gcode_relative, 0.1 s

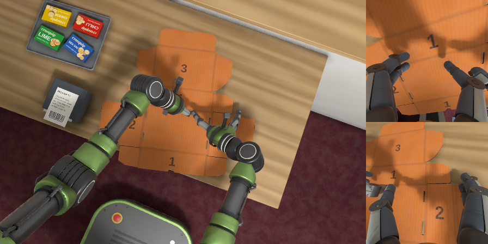R 647 -90 841, 59 33 -74, 37 -92 -11, 126, tips 0 -75 145, 12 74 147, -12 73 147. L 621 58 819, 11 2 -99, -8 -100 -3, 69, tips 0 44 145, 12 -42 147, -12 -43 147. Base. Camera 370 -84 2309, 14 6 -99, 40 -92 0

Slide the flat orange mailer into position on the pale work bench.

T1 G91 G1 X0.4 Y0.2 Z-0.4 A0.0 B0.1 C0.0 S126.1
T2 G91 G1 X0.6 Y0.1 Z-0.5 A0.0 B0.0 C0.0 S69.6
M100 (base) 11.7 0.5 0.0
